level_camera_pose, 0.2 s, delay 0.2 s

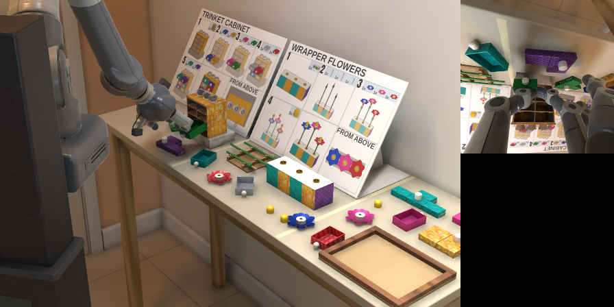R -145 807 1785, 46 72 51, -73 -1 68, 0, tips 0 -12 175, 30 94 176, 0 6 177, -30 94 176. Base. Camera 1680, -1 45 89, 100 2 0
R464702696546572551427499568000t500500500i500500500m500500500r500500500 B500500500

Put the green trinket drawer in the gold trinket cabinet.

R465702696545574550427499568000t500516492m500474486
